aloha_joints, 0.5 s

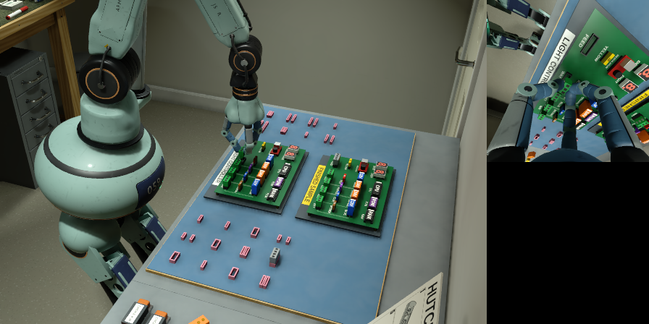R joints -13 6 138 -4 29 13, 287 66 930, -1 -1 -100, 100 5 -1, 6, tips 0 -15 145, 5 8 143, -5 8 141. Torso joints 269. Base. Camera 687 -1028 1684, -28 78 -56, 94 35 1
[-0.219, 0.103, 2.408, -0.078, 0.500, 0.233, 0.04, 0.000, -0.015, 0.145, 0.005, 0.008, 0.143, -0.005, 0.008, 0.141, 0.269, 0.000, 0.000, 0.000]

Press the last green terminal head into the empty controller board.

[-0.216, 0.110, 2.408, -0.069, 0.490, 0.231, 0.12, 0.000, 0.010, 0.130, -0.018, -0.010, 0.122, 0.015, -0.009, 0.123, 0.269, 0.000, 0.000, 0.000]
